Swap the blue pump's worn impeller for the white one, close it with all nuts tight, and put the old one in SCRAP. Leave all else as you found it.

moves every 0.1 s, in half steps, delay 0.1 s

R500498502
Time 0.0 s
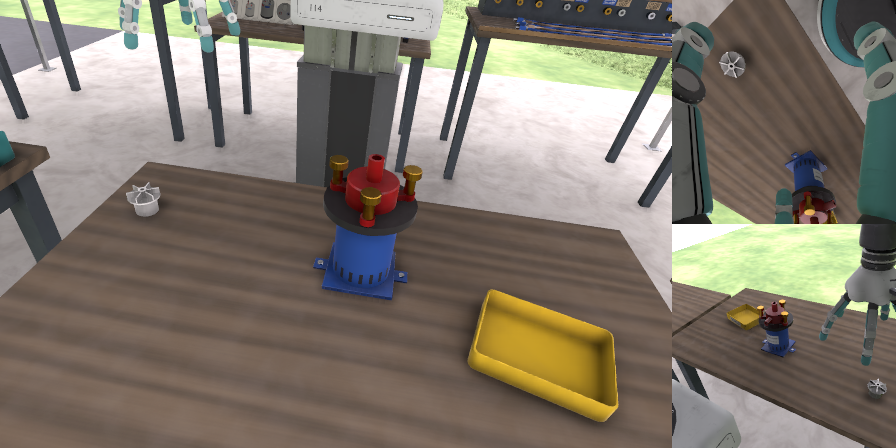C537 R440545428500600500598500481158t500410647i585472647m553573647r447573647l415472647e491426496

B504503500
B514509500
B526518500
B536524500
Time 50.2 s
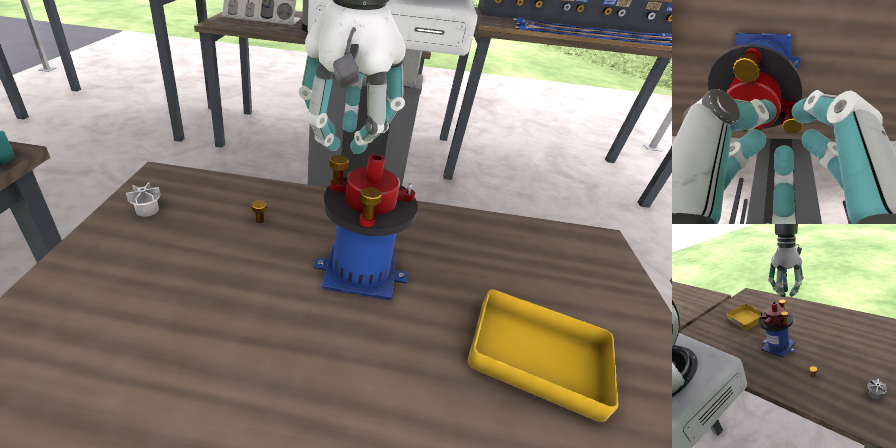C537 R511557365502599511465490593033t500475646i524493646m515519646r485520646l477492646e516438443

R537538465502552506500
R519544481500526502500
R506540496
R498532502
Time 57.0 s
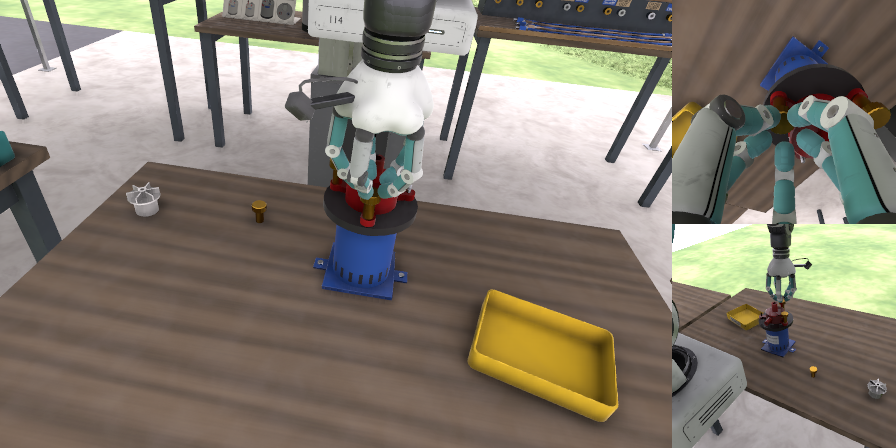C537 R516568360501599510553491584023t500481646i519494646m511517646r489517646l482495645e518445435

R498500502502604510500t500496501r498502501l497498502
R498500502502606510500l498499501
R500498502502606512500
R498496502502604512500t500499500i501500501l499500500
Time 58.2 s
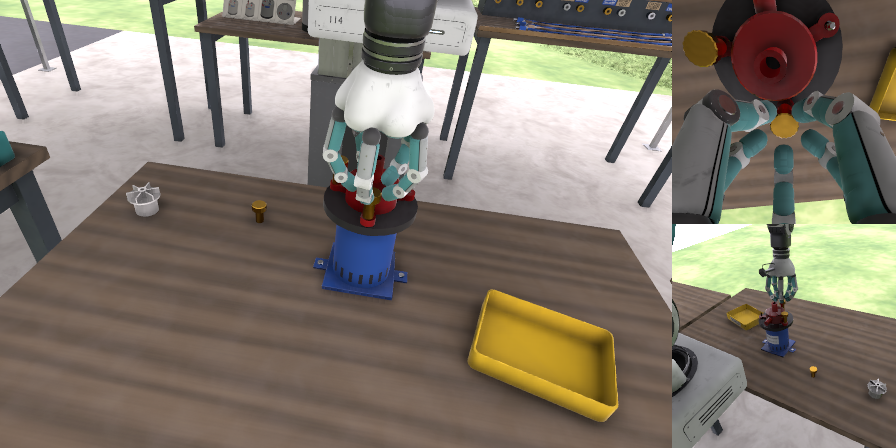C537 R516568359502599510521510403032t500476646i523493647m514519646r486519647l478493646e518445435

R498498502502604510500
R498498502502604512500
R498498502500604512500
R498498502500604510500
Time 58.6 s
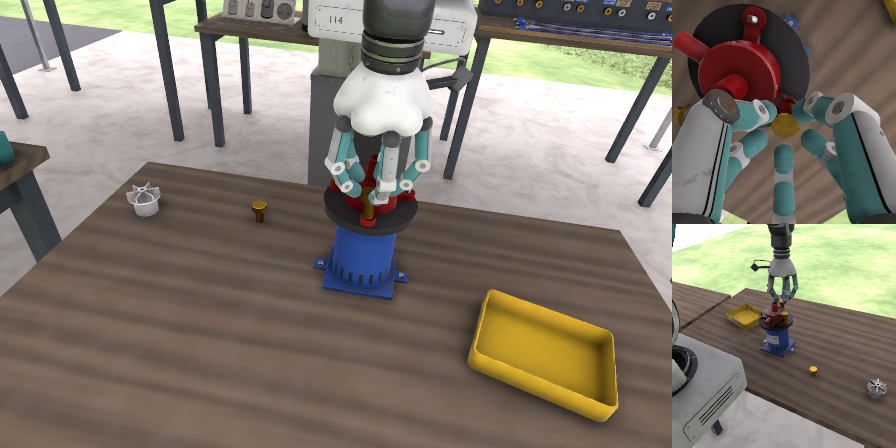C537 R516568359501599511436509423032t500476646i523493647m514519646r486519647l478493646e518445435

R498496504500604510500
R498498504502604510500
R500498502502604510500
R498498502500606512500
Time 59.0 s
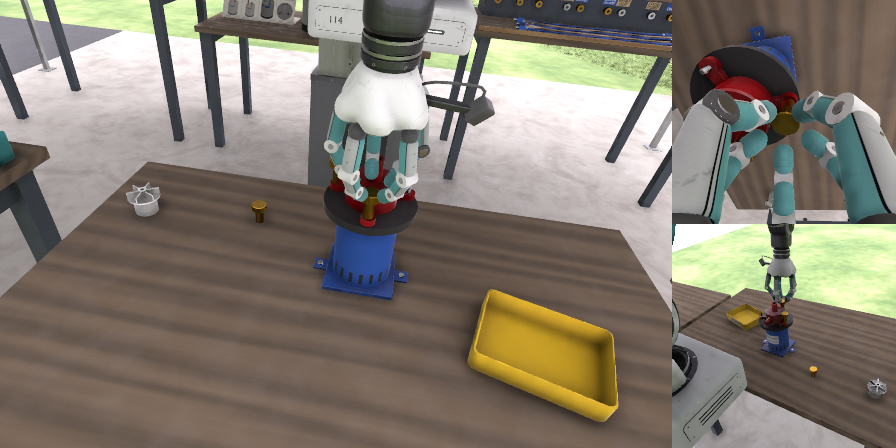C537 R516568360502599511400503491032t500476646i523493647m514519646r486519647l478493646e518445435

R498498502500606512500
R498498502500604510500
R498498502502604510500
R498498504502604512500
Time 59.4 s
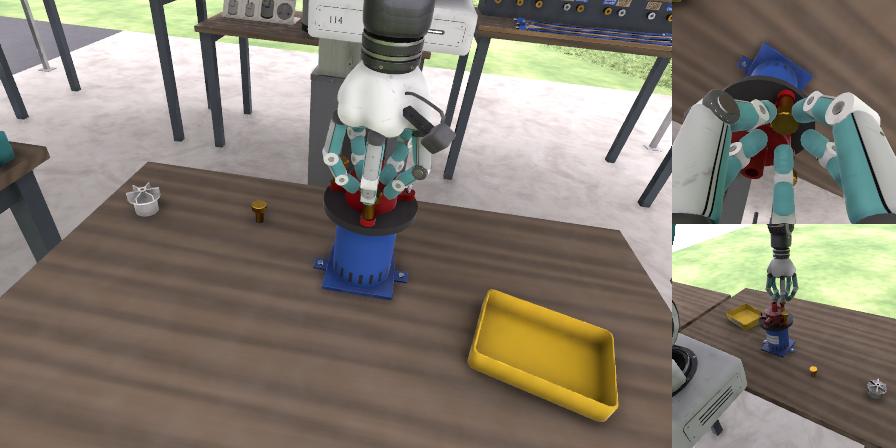C537 R516568359502599510424495565032t500476646i523493647m514519646r486519647l478493646e518445435

R498498502500604512500
R500504502500584508500
R500514504500552504500
R498518502500526502500
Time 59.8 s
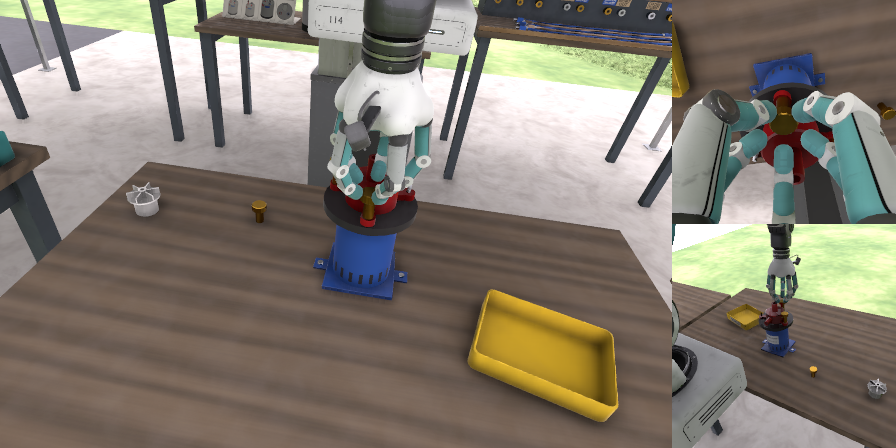C537 R516569360502599510482490598032t500476646i523493647m514519646r486519647l478493646e518445434

R498512502
R498506502
hold
hold
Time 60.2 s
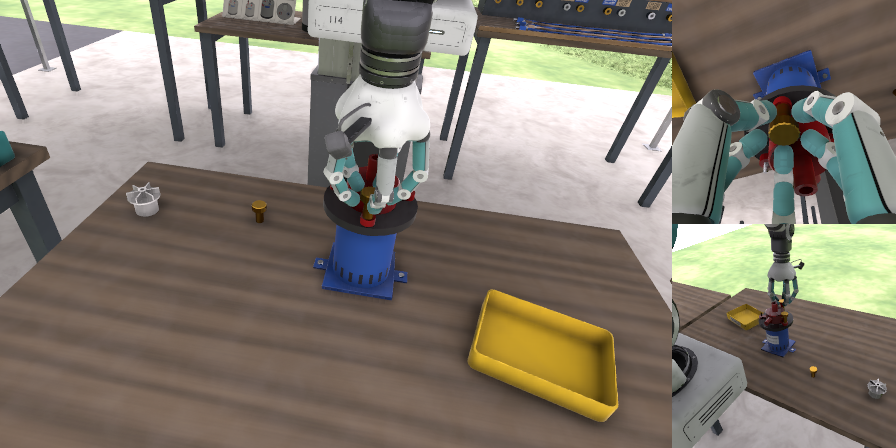C537 R516572359502599510489490599032t500476646i523493647m514519646r486519647l478493646e518446433

Ri499500500r501499500
Rt500503500i496501500m498497500r503497500l503501500
R498498502500498500500t500504500i494501500m497496500r503496500l504501500
R498498502500496500500t500504500i494502500r503495500l504501500
R498498502500494500500t500504500i494502499m497496500r504495499l505501500
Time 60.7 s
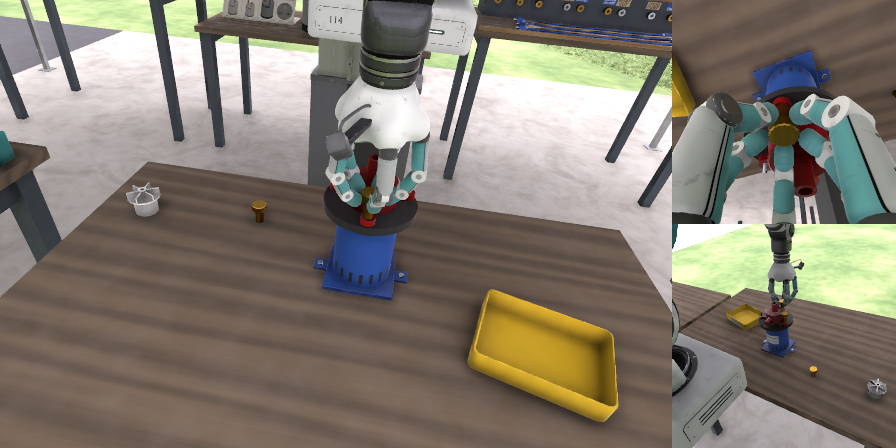C537 R516572359502599510487490599025t500479646i519494647m512517647r488516647l480494647e518446433

R498498502500486498500t500501500i499500499m498498500r501499499l502501500
R498498502500474498500t500506497i489503494m494491495r507491494l510503495
R498498502498444494500t500513492i479506487m489483488r513483487l519507488
R500498502498414490500t500518489i472508481m485478482r518477481l526509482
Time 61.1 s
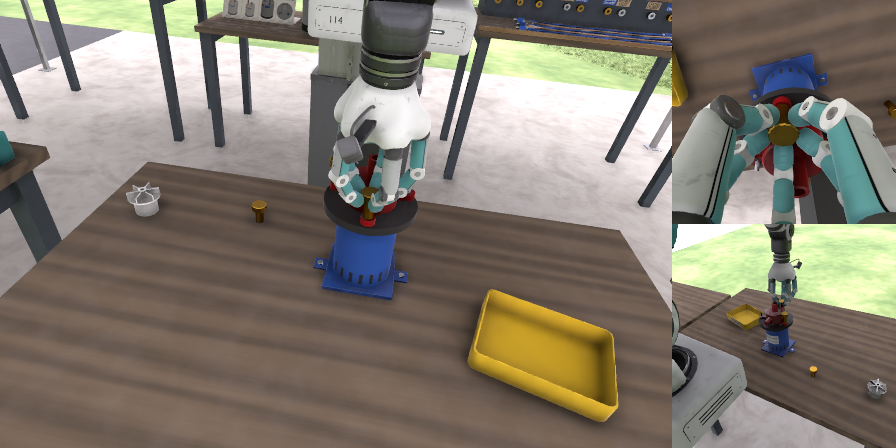C537 R516572359502599510464491593021t500481646i518495647m510515646r489515647l482494647e518446433

R498498502498402490500i473508482r517478482l525509483
R500496502498400490500i474507483l524510483
R500496502498398488500m487480484
R500496504500398488500
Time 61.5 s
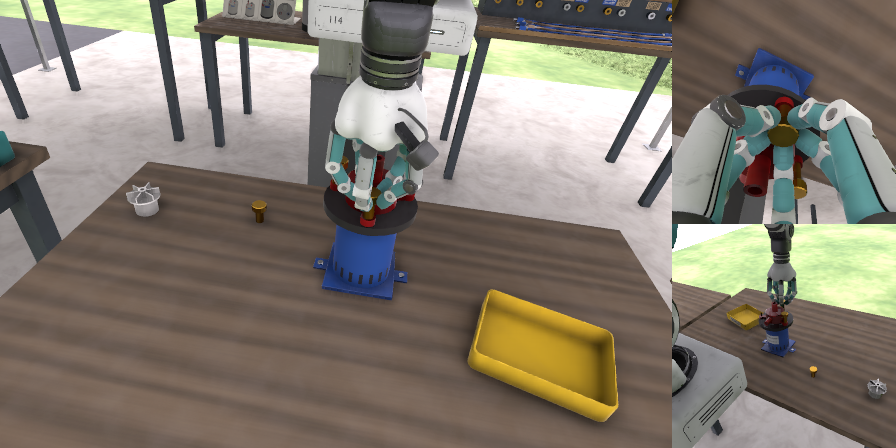C537 R516572359502600510410497543020t500481646i517495646m509514645r489514646l482493646e518446433

R500496504500398490500
R500496504500398488500
R498496504500398488500
R498496504500400488500i474505484m488480486r516479484l524512483
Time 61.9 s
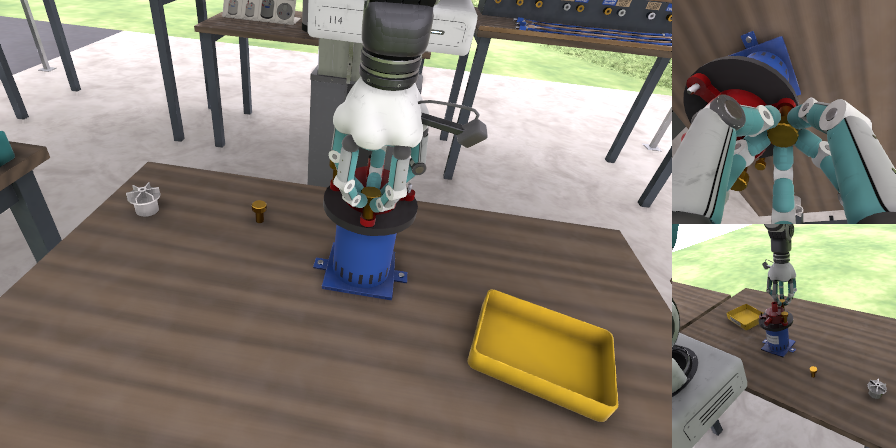C537 R516572359501599510405504468020t500481646i517495646m509514645r489514646l483493646e518446433

R500496504500400488500
R500496504500398488500
R500496504500398488500
R498496504500398488500
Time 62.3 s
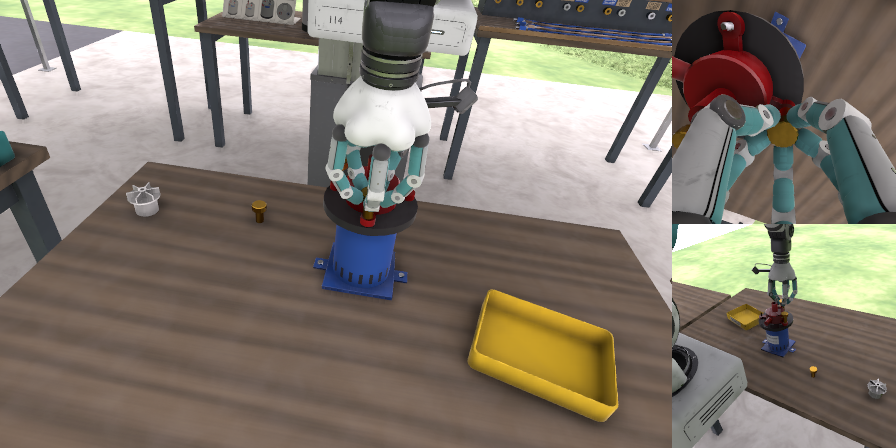C537 R516572359501600510446509416020t500481646i517494647m510514645r489514646l483493646e518446433

R498496504500396488500t500518489i473506482m488481487r515481485l524512482
R498496506502394488500
R498496506502394488500
R498496504502394488500
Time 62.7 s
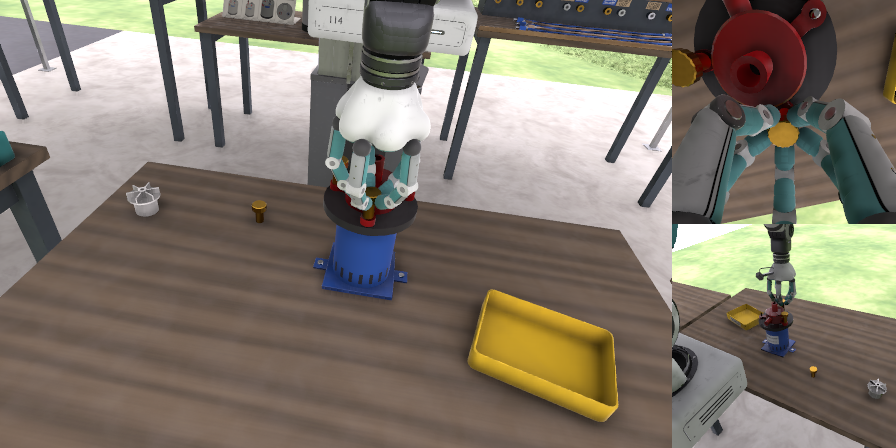C537 R516572359501600510532509405020t500481646i518494647m511513645r491514645l483494646e518446434

R498496506500394488500m486482486r512480486l523511483
R498496506500394488500
R498496504502394490500
R498496504502394490500
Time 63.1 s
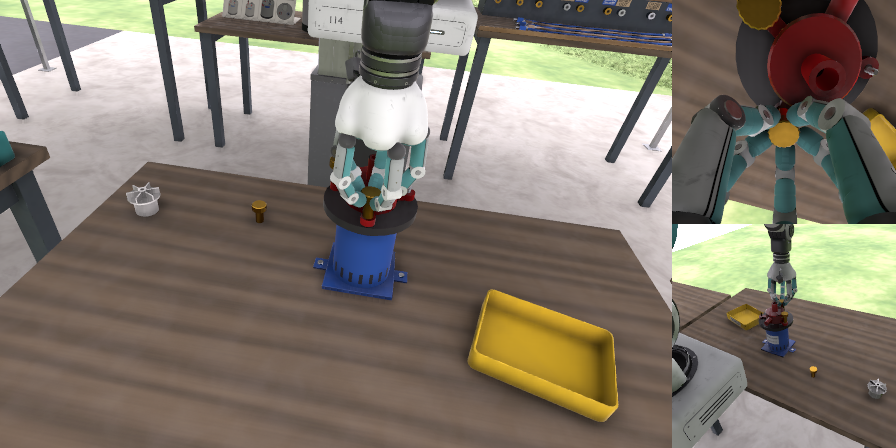C537 R516572359501600510590503457020t500481646i518493647m512513646r491514645l484494645e518446433

R498496504500394490500t500518489i472508481r511480487l522510485
R496496504500394488500
R496496504500394490500i471508480m484481485l522509485
R498496504500396490500
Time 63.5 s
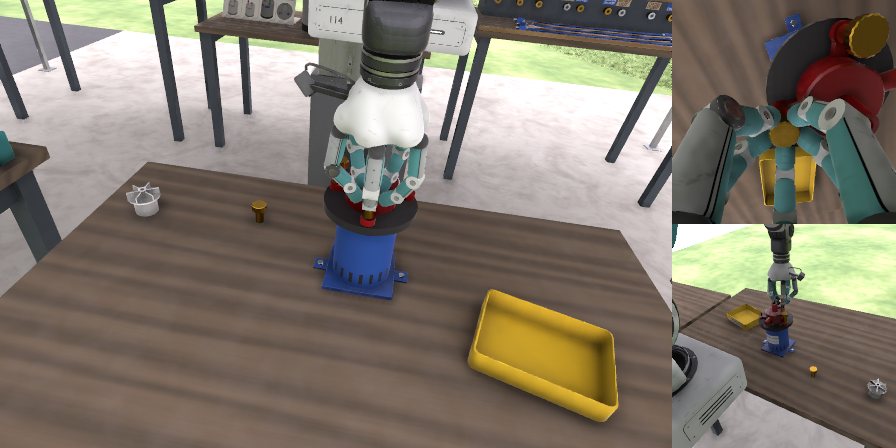C537 R516572359502600510597496525020t500482645i518494647m512514646r491515646l483495645e518446434

R498496504500398490500
R498496504500398490500m484480484r512478486
R498496504500398490500
R498496502500424492500
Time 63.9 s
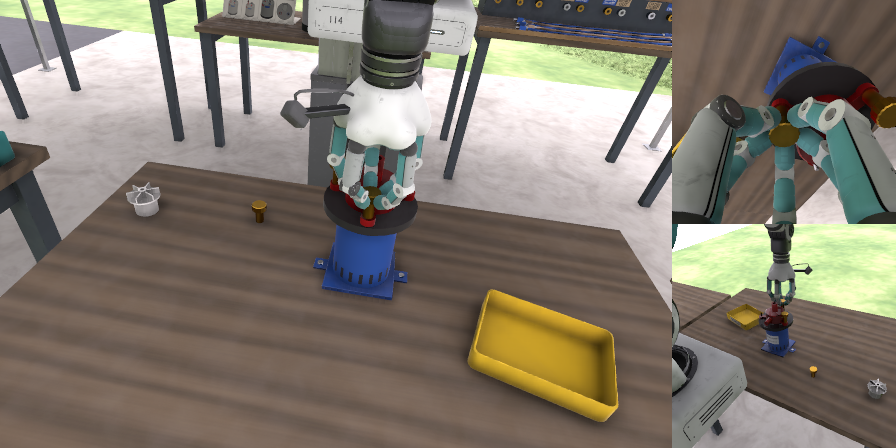C537 R516572359502600510542490590020t500482645i518495647m511515646r490515647l483494645e518446434

R498496502500466496500
Ri472506481r513478484
hold
hold
hold
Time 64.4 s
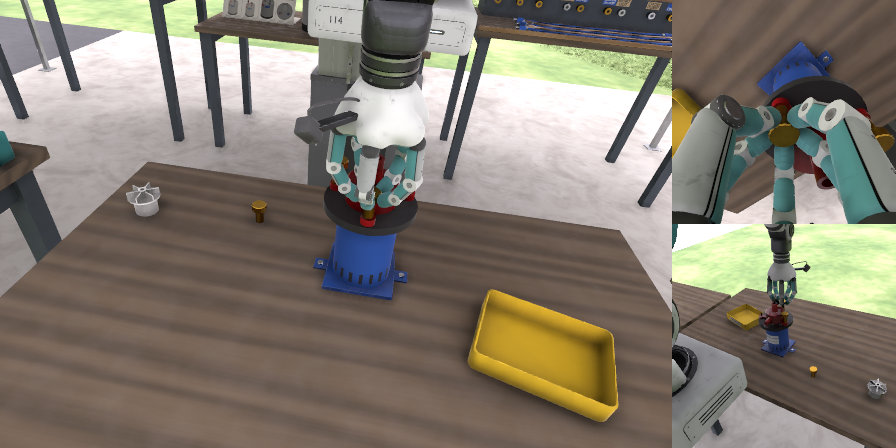C537 R516572359502599510528490595020t500482645i517495647m511515646r489515647l483494645e518446434

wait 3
R498492502t500512493i479504487m489485489r510484489l517507490
R498488502500502500500t500504498i494501497m497495497r503495497l505502497
R498478504500510502500t500499500i501500500m500501500r500501500l500500499
R498468504498526504500l500500499
R498474502498558506500m500501500r500500499l500500499
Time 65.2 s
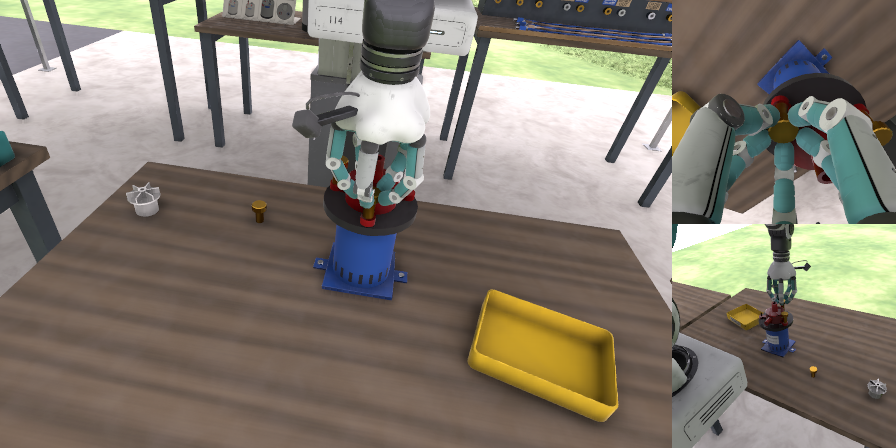C537 R516570359501600510534490593023t500480646i519494647m511515646r489516647l482494646e518446434

R498492504500588508500t500497500i504499500m503503500r497503500l497499501
R498500500502602508500t500496501i505498500m503504500r497504500l496499501
R498500500502604510500i504498500l496499501
R498500502500606510500t500498501l497499501
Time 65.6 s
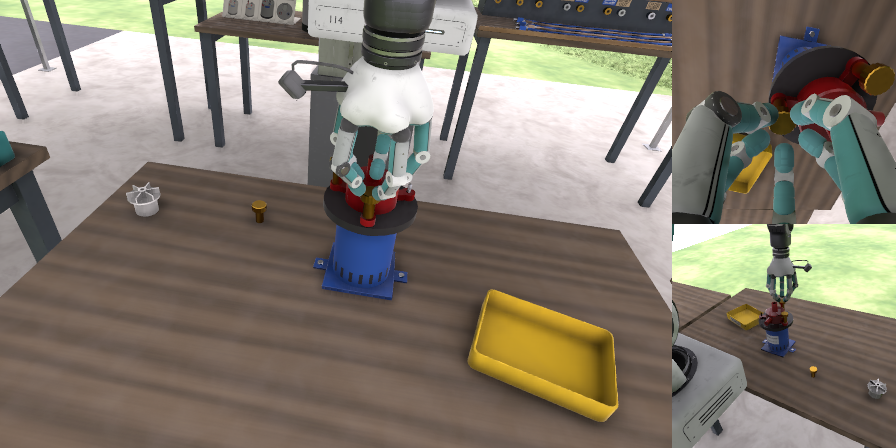C537 R516568359501600509589495545030t500477646i522493647m513519646r487519647l479493646e518444436

R500498504500606510500
R500498504500604508500
R498498502502604508500
R498498502502604510500
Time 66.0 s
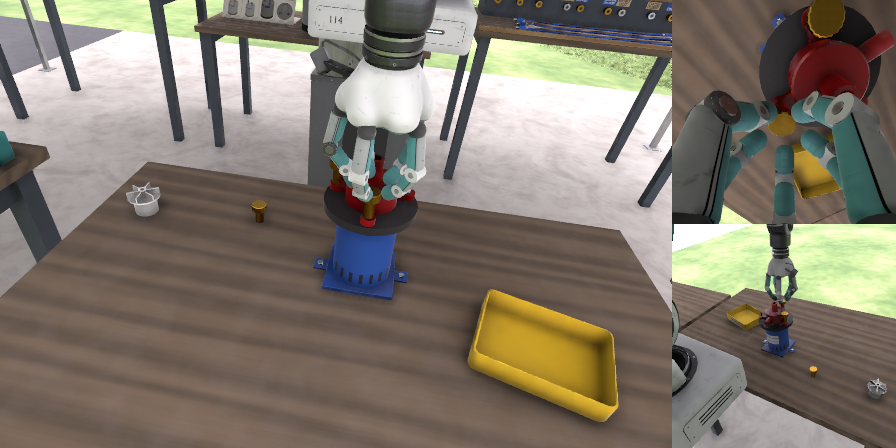C537 R516568360502600509595501467031t500477647i523493647m514519646r486520647l478493646e518444436

R498498502502604510500
R498498504500604510500
R498498502500606510500
R498498502500606508500
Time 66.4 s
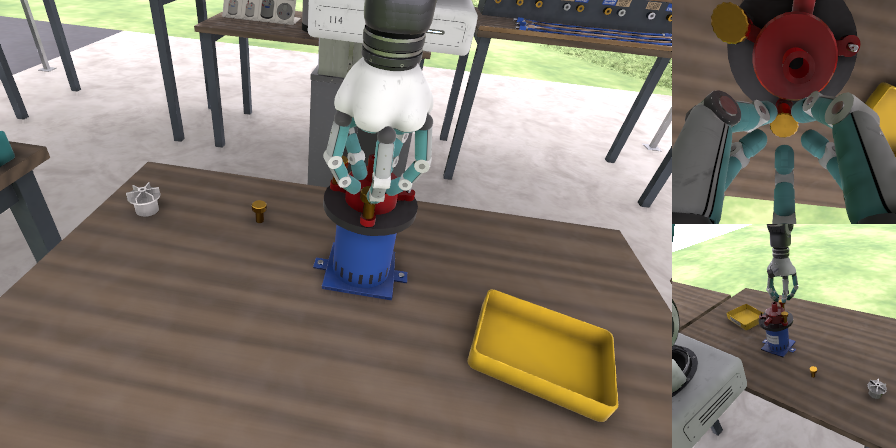C537 R516568360501600509543508410031t500477647i523493647m514519646r486520647l478493646e518444436

R498498502500604508500
R498498502502604510500
R498498502502604510500
R498498502500604508500
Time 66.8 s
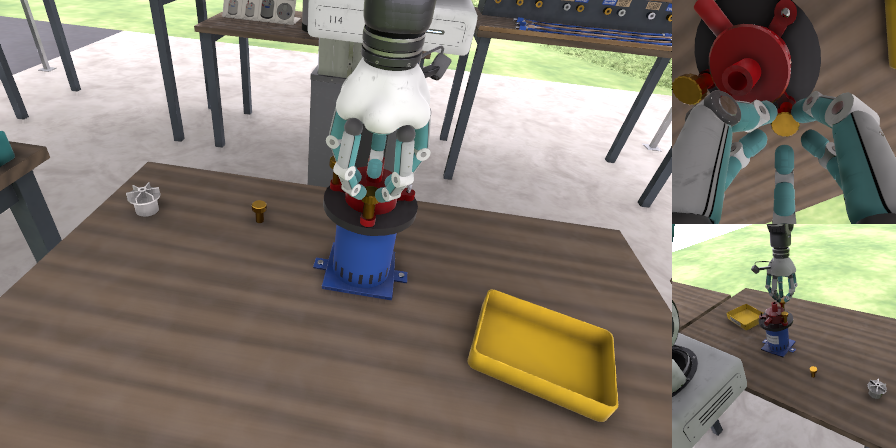C537 R516568359501600509466509406031t500477647i523493647m514519646r486520647l478493646e518444435

R498498504500604508500
R498498504500606510500
R498498502500606510500
R500498502500604510500
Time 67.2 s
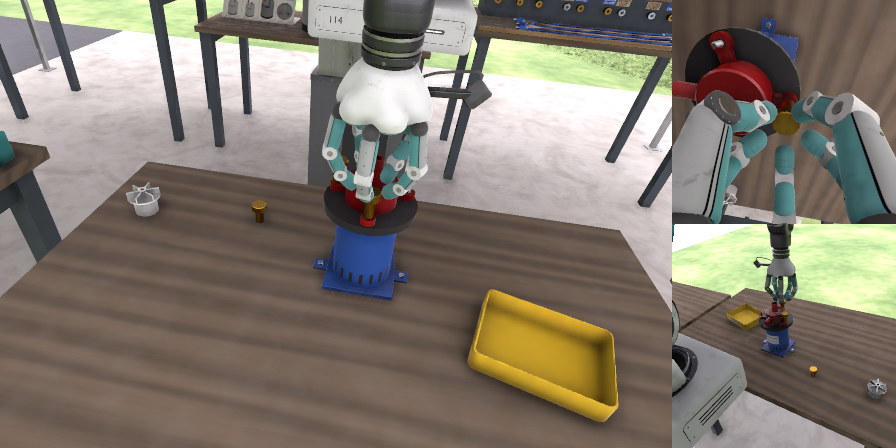C537 R516568360501600509413505450031t500477647i523493647m514519646r486520647l478493646e518444436

R498498502502604508500
R498498502502604508500
R498498502500604510500
R500498504500604510500
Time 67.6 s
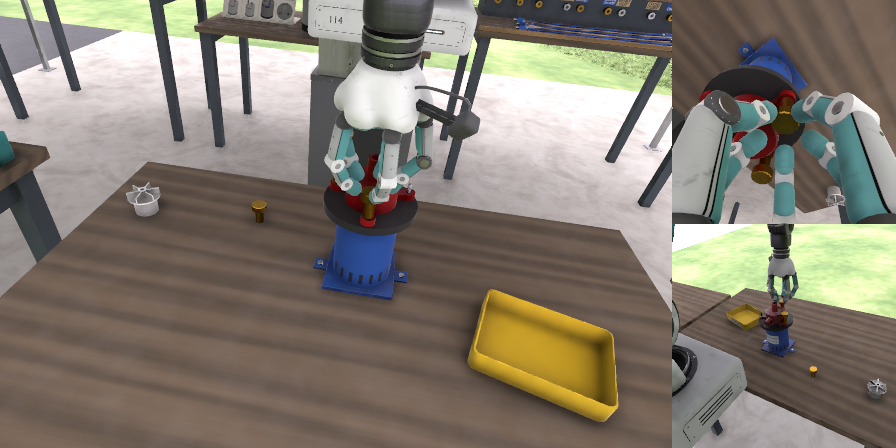C537 R516568359501600509407498536031t500477647i523493647m514519646r486520647l478493646e518444436

R498498504500606510500
R498498502500606510500
R498498502500604508500
R498502502500590508500
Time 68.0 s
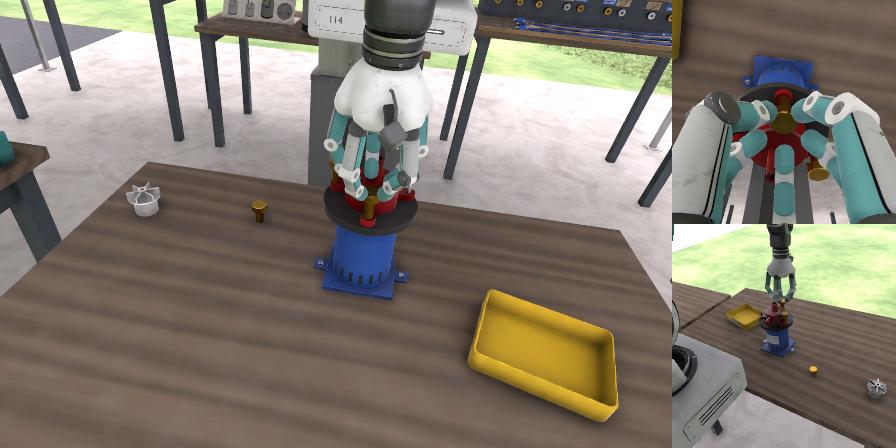C537 R516568360501600508460493591031t500477647i523493647m514519646r486520647l478493646e518444436

R498512502502558506500
R500518502500530502500
R500514502500512500500
R498506504
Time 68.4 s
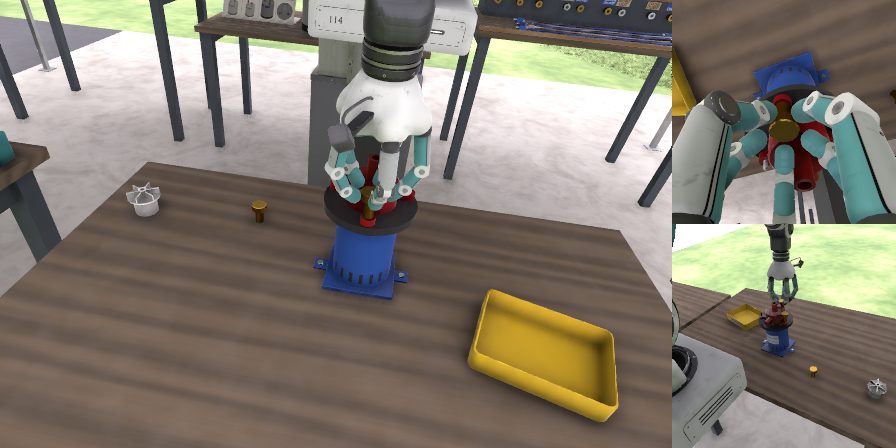C537 R516571359501600509488491599031t500477647i523493647m514519646r486520647l478493646e518445435

hold
hold
R498498502
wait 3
R498500502
hold
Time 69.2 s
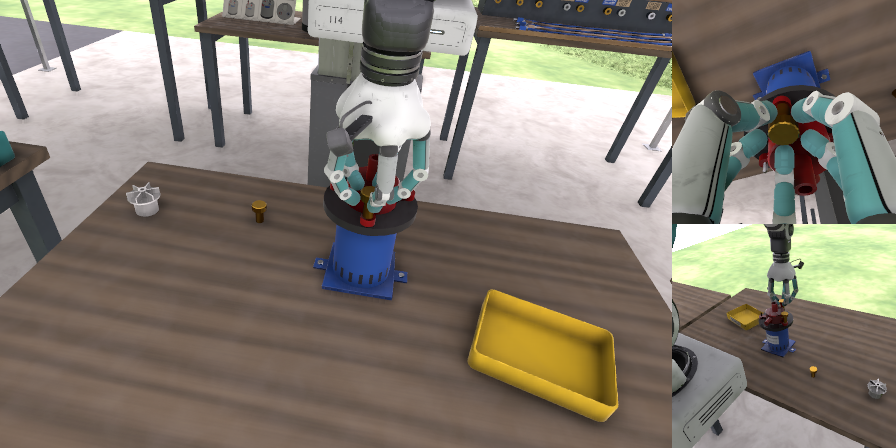C537 R516572360501600509488491599031t500477647i523493647m514519646r486520647l478493646e518446434

hold
hold
R498498502500498500500t500503500i496501500m499498500r502497500l503501500
Rt500505500i495502500m498496500r503496500l504501500
R498498502500496500500t500505500i495502500r503496500l505501500
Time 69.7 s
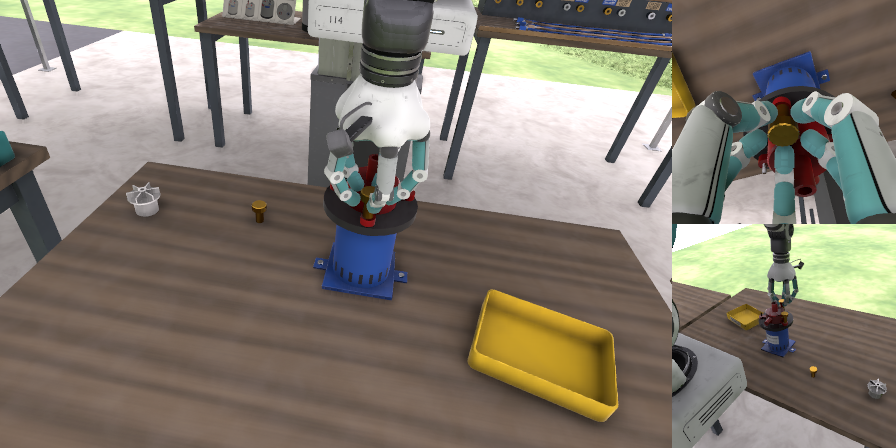C537 R516572359501600509488491599029t500478647i521493647m513519646r487519647l478493647e518446434

R498498502500494500500t500503500i494502500m497496500r503495500l505502500
R498498504500488498500t500499500i494502500m497496500r500499500l501500500
R498498504498474496500t500502499i497501498m499499499r502497498l502501499
R498500504498444494500t500510495i488503492m494491494r508490493l512504493
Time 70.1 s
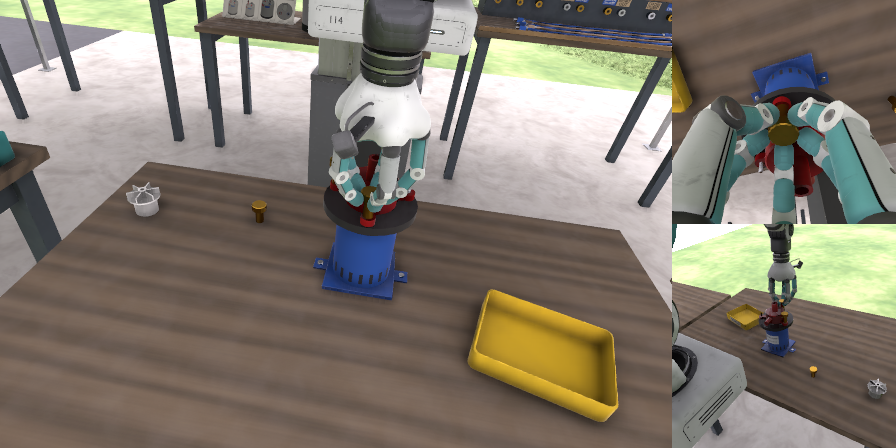C537 R516572359501600509476492597024t500479647i518495648m511516647r488516648l481493647e518446434

R500500502500414492500t500516491i480506486m490485488r513483487l521508487
R500498502500402492500i479505487m490485489
R500496504498400490500t500516491i477505486m489483488r514482487l522509486
R498496504498398490500t500518490i475505484m488481486r515479484l524510484
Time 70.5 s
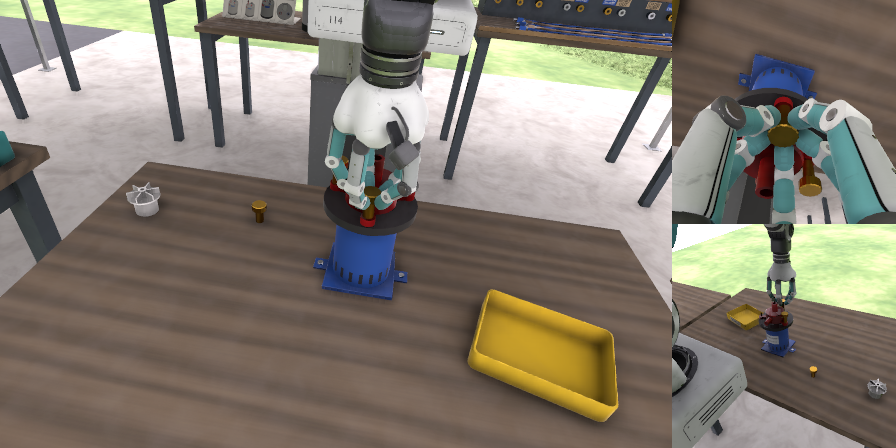C537 R516572359501600509426495567021t500481646i517496646m510515645r489515646l482493646e518446434

R498496504498398490500t500519489i473506483m487480485r516478483l525510483
R498496504500398490500r515479484l525511483
R498496504500398490500
R498496504500398490500
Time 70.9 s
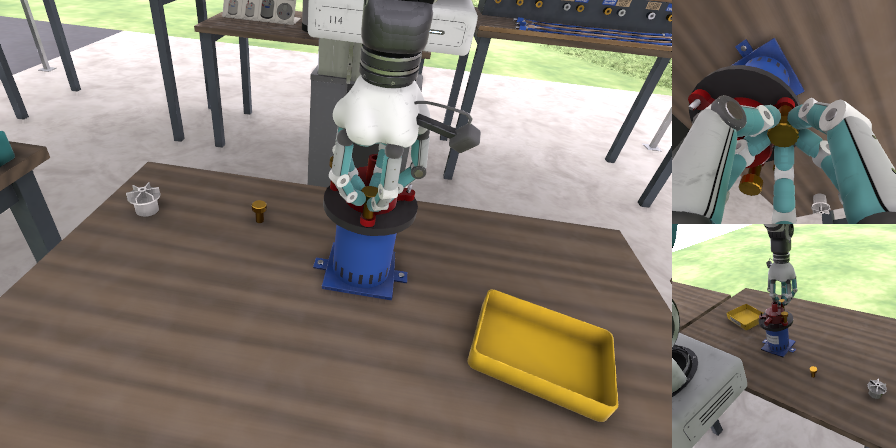C537 R516572359501600509401502487020t500481646i517496646m510514645r490515646l483493646e518446434

R498496504500398490500
R498496504500398490500
R498496504500398490500i473505483m488481487
R498496504500398490500
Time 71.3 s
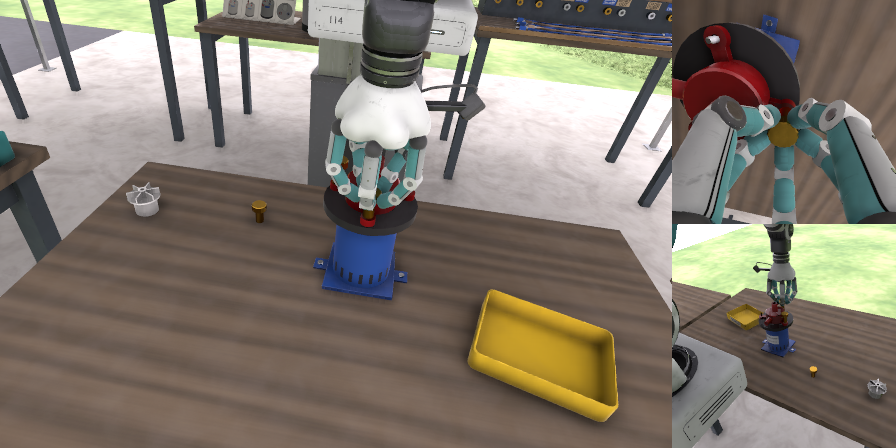C537 R516572359501600508438507422020t500481647i517495647m510514645r490514645l483493646e518446434

R498496504500398490500
R498496504500396490500t500520488i472505482m487482487r513480486
R498496504502394490500
R498496504502394490500
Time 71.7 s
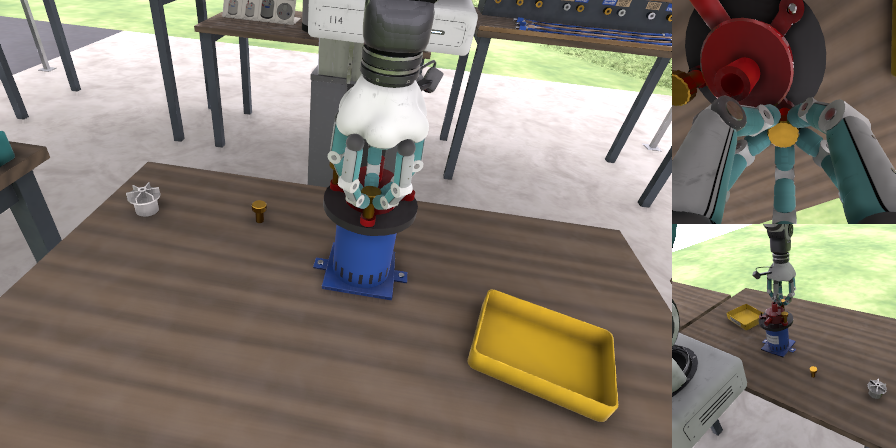C537 R516572359501600508512508401020t500481647i518495647m511513645r490514645l483493646e518446434

R498496504502394490500
R498496504500394490500
R498496504500394490500
R496496504502394490500i471505480
